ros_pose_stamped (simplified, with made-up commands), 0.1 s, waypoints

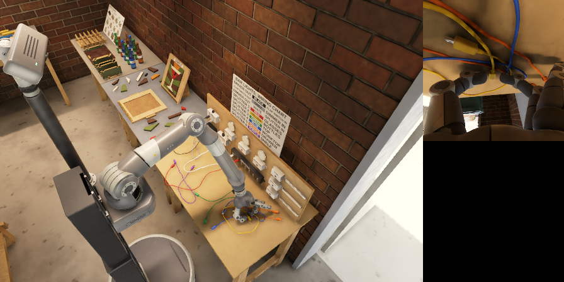R 596 -241 854, 5 -46 -89, 99 -7 10, 24, tips 0 -25 158, 30 122 159, 0 22 160, -30 124 157. Base. Camera 19 -713 2280, 38 56 -74, 83 -56 0
pose: {position: {x: 0.5964, y: -0.2412, z: 0.8537}, orientation: {x: 0.719, y: 0.652, z: -0.140, w: 0.195}}
gripper: {position: 0.0237}
thumb: {thumb_x: 0.0000, thumb_y: -0.0247, thumb_z: 0.1577}
index: {index_x: 0.0303, index_y: 0.1223, index_z: 0.1591}
middle: {middle_x: 0.0000, middle_y: 0.0223, middle_z: 0.1599}
ring: {ring_x: -0.0303, ring_y: 0.1243, ring_z: 0.1574}
base: {forward: 0.0000, left: 0.0000, turn_left: 0.000}

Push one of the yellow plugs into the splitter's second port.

pose: {position: {x: 0.5963, y: -0.2412, z: 0.8525}, orientation: {x: 0.723, y: 0.648, z: -0.140, w: 0.193}}
gripper: {position: 0.0232}
thumb: {thumb_x: 0.0000, thumb_y: -0.0249, thumb_z: 0.1572}
index: {index_x: 0.0303, index_y: 0.1256, index_z: 0.1559}
middle: {middle_x: 0.0000, middle_y: 0.0219, middle_z: 0.1593}
ring: {ring_x: -0.0303, ring_y: 0.1247, ring_z: 0.1572}
base: {forward: -0.0002, left: 0.0000, turn_left: 0.001}
